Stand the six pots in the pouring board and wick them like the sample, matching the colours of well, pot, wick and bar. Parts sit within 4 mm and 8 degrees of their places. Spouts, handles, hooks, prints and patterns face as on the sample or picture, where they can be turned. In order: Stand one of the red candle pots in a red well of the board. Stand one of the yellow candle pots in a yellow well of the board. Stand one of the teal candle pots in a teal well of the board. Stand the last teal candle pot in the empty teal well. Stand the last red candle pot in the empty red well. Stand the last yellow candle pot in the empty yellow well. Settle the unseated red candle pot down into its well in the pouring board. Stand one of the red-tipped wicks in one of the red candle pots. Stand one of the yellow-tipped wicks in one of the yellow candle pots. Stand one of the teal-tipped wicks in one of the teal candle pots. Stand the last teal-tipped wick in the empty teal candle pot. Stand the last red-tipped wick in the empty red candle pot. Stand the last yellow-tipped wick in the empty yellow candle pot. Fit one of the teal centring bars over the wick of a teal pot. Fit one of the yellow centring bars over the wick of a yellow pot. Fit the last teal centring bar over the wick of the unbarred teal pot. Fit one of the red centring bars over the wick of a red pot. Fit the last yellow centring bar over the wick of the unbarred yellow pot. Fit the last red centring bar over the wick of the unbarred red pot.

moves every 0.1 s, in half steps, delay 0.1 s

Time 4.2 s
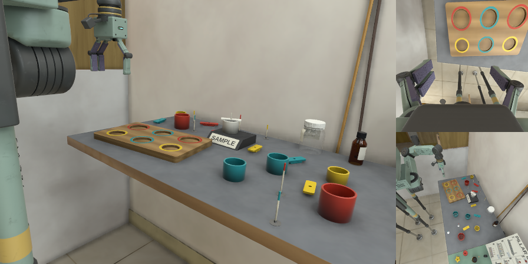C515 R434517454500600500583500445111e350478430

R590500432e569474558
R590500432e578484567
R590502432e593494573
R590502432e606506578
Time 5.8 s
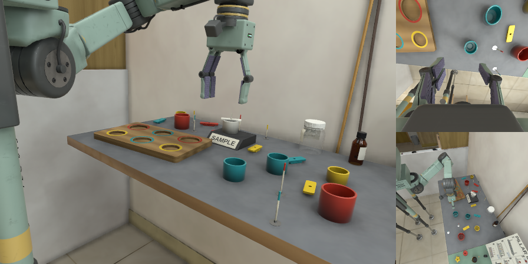C515 R513521396499600500583501445074e448473457

R589518436e598520451
R591522435e601538448
R591528437e591532441
R589532436
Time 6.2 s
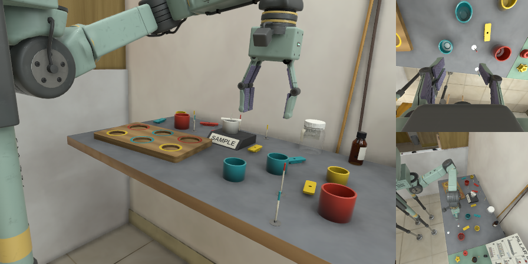C515 R532525382499600500583501445074e471477446

R589536436
R585546441
R578554445
R566564454
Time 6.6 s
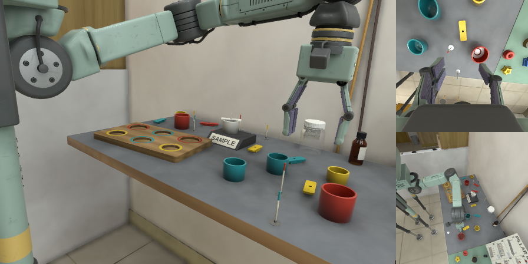C515 R551533368499600500583501445074e488482431

R551568468
R531560483
R513544495
R504524502
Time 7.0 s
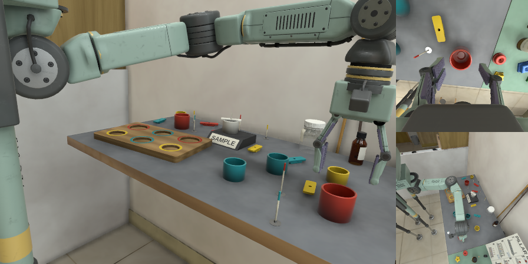C515 R562546360499600500583501445074e496489421

R501508503
R501502503
hold
hold
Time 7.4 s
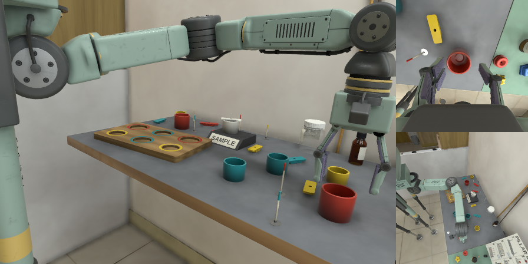C515 R563549360500600500583500445074e497491421

hold
R496514505500504500500
R492530509500506500500
R492536508
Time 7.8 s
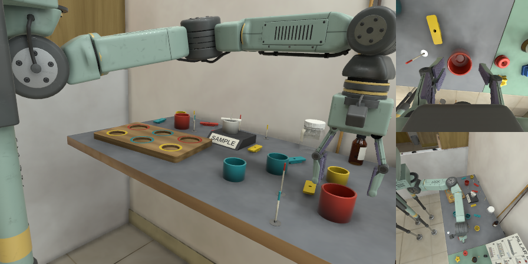C515 R562551361500600500582500443074e496491422

R497532503
R500524500
R500516500500500500477
R500508500500498500500
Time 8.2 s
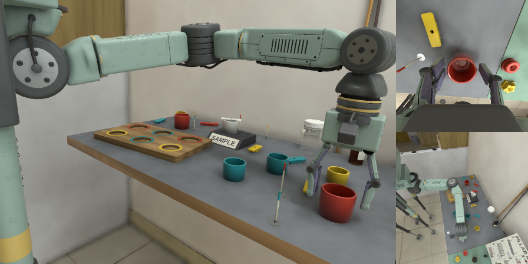C515 R561558362500600500582500443074e496495424

R499502502500494500500
hold
hold
hold
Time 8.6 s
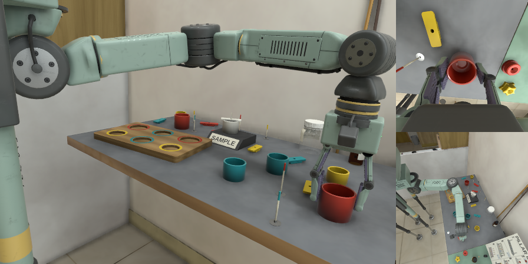C515 R561558362500600500583500445058e496495424

hold
R501498498501500498493
R501498498501500498504
R500500500
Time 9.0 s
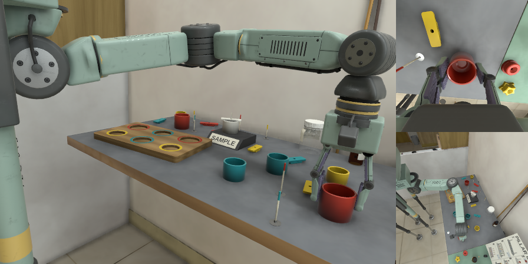C515 R561558362500600500583500445057e496495424

hold
hold
R500480500
R498458504
R494434513
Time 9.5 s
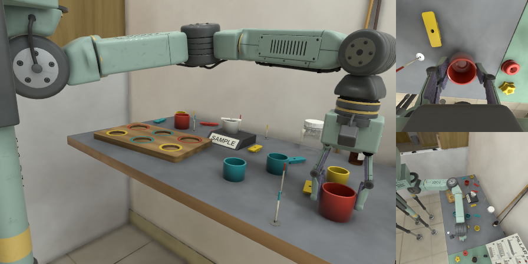C515 R561557362500600500583500445057e496494424

R491420526
R483420549
R475434572499500502500
R468452589
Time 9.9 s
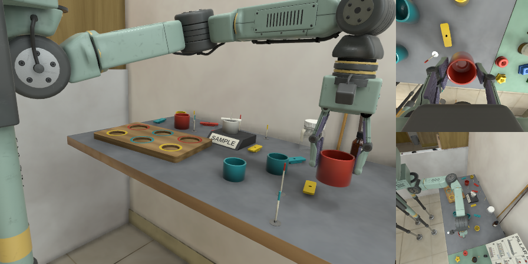C515 R559541368501600500583500445057e492486428

R462468597
R458486597
R456496596
R452500595
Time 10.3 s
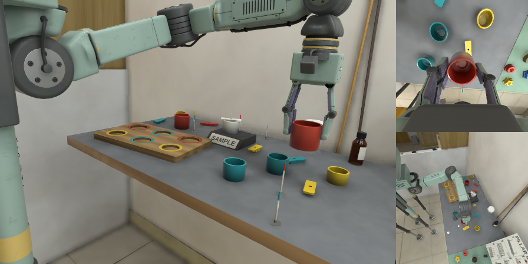C515 R551534388501600500583499445057e479483442

R448502595
R444502594
R439504591
R434506587
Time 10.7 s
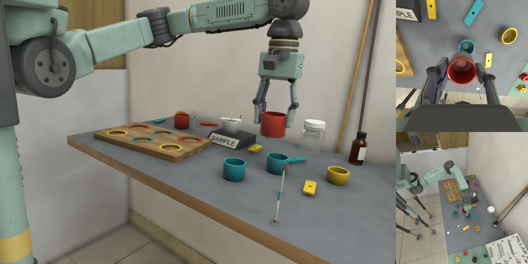C515 R539534408501600500583499445057e462484455

R431506583
R428508580
R425510577
R421512571
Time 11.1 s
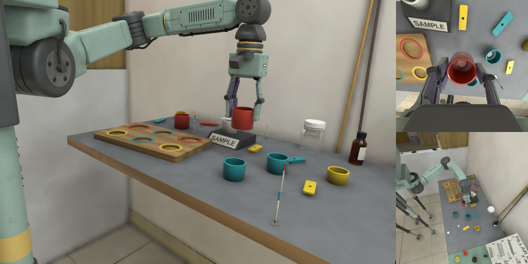C515 R524535427501600500583499445057e442486464

R420516568
R419522567
R420528563
R429536554
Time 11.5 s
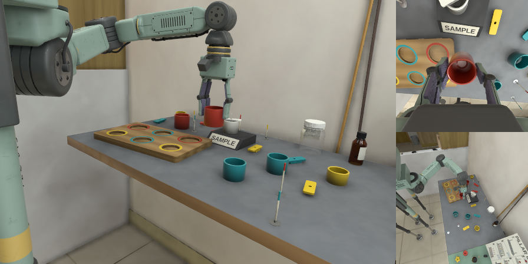C515 R506539442501600500583499445057e421491469

R442542543
R462540527
R482532512
R494518504
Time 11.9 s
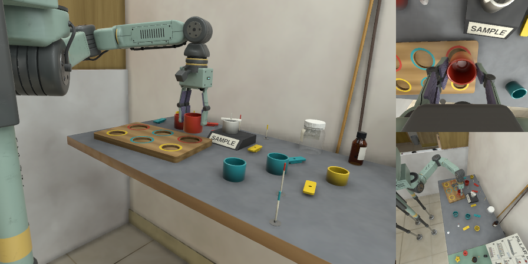C515 R493548451501600500583499445057e405497469

hold
hold
hold
R499512502
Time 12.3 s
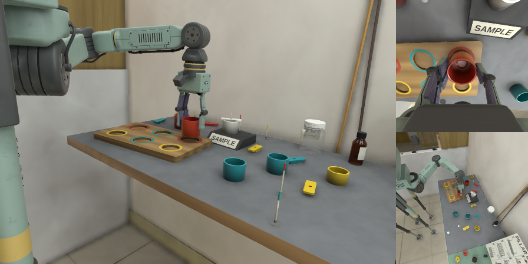C515 R493550451500600500583500445057e404498469

R497524503
R497526503
R497522501
R500516500
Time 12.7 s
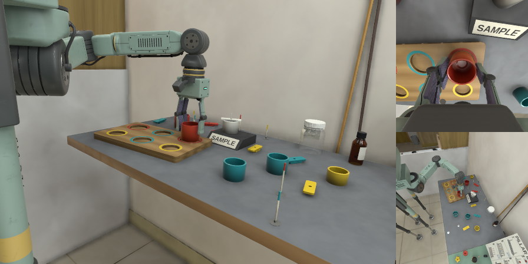C515 R492555452500600500583500445057e404500469

R500510500
hold
hold
R500500500
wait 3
R500500500500500500511
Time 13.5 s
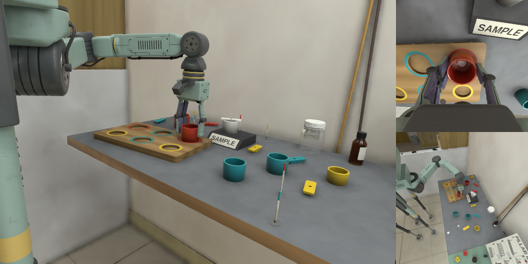C515 R492556452500600500583500445057e404501469

hold
hold
hold
hold
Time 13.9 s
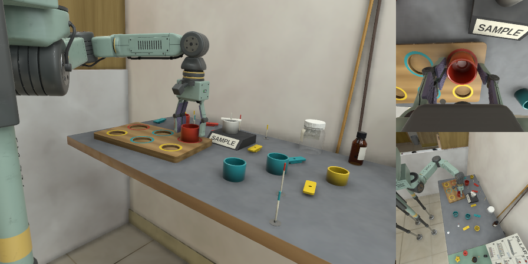C515 R492556452500600500583500445068e404501469

hold
R500482500
R503464497500500500494
R527456483
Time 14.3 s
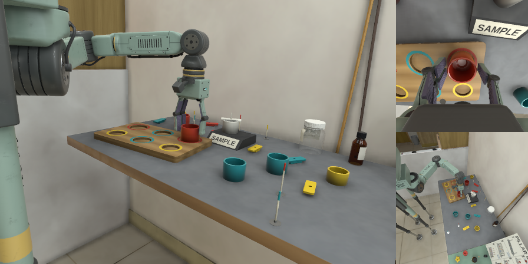C515 R492553452500600500583500445068e404500469

R554460467
R579474449
R597492437
R603508433
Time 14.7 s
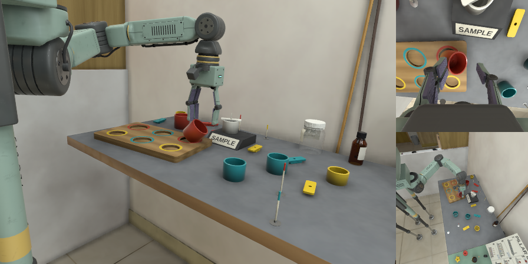C515 R504544444499600501583501445062e416494470

R599504438
R594496438
R593498440
R596500439
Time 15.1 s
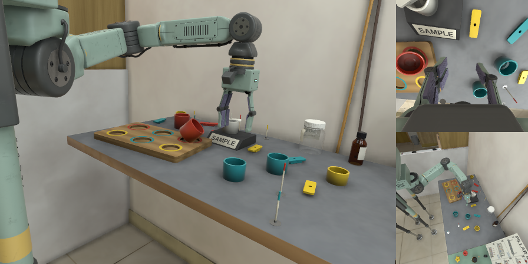C515 R526545431499600500583501445062e440492466

R596500439
R596502439
R595502441
R597504437
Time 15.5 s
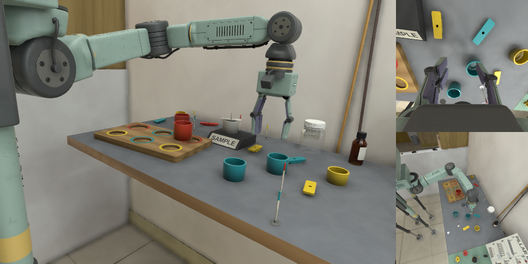C515 R546545418499600500583501445062e462492457

R593508440
R596510439
R595516441
R584522447
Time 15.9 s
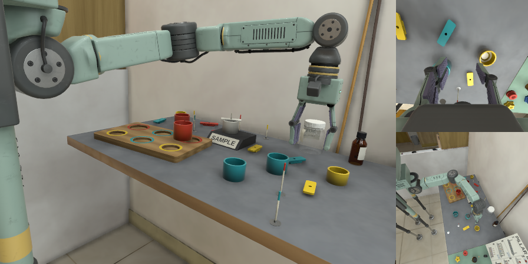C515 R567547405499600500583501445062e482493442

R575528454
R550530469
R529530484
R511518496
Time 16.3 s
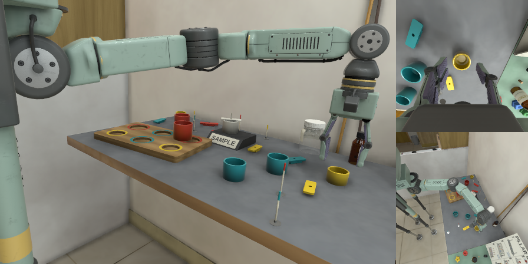C515 R581552397499600500583501445062e495497426

hold
R500500500
hold
R500504500
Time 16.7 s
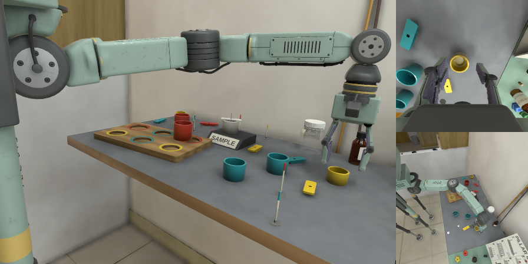C515 R581554397500600500583500445062e496498425

R494514504500504500500
R491526507500506500500
R493532506
R497530503
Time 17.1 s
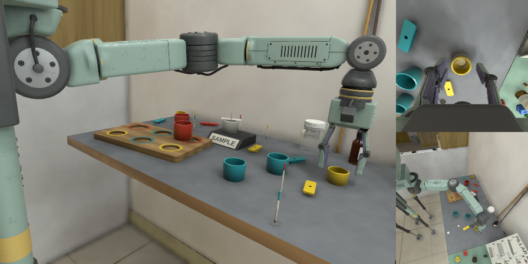C515 R580558397500600500582500443062e495499427

R500522500
R500514500500500500477
R500506500500498500500
R500502500500494500500
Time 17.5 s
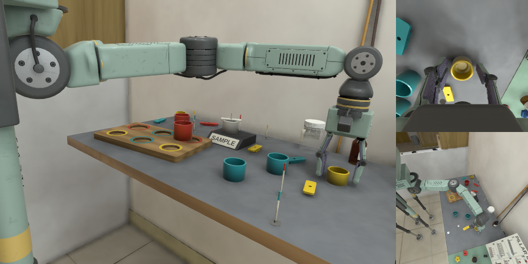C515 R580562398500600500582500443061e495502428

hold
hold
hold
hold
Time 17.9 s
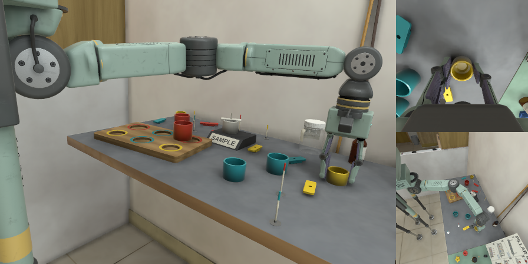C515 R580562398500600500583500445045e495502428

R500500500500500500493
R500500500500500500504
hold
hold
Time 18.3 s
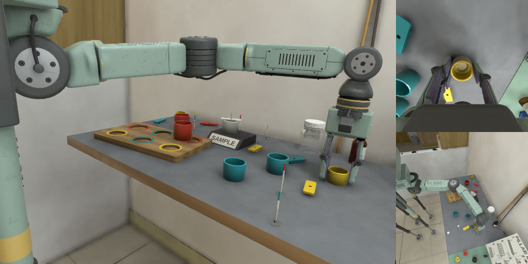C515 R580562398500600500583500445045e495502428

R497480501
R492458503
R472438510
R449434517
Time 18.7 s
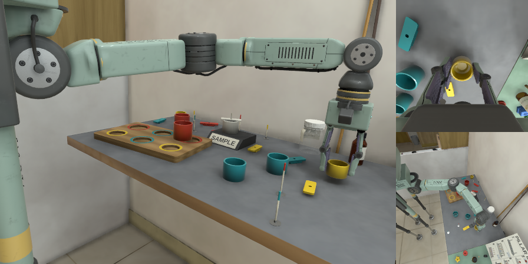C515 R579556398500600500583500445045e494499428

R423444528
R402464534
R394482539
R392494538
